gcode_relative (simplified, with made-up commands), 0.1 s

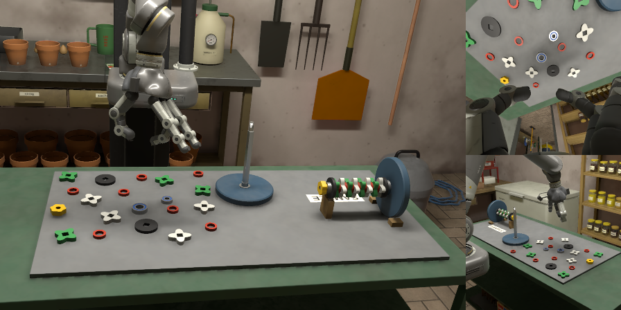R 639 -6 204, 19 -7 -98, 51 86 4, 44, tips 0 -35 158, 30 125 157, 0 33 160, -30 125 157. Base. Camera 1807 -28 713, -89 19 -41, 16 98 9

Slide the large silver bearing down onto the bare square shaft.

G91 G1 X0.1 Y0.0 Z-9.3 A0.0 B0.0 C0.0 S44.5
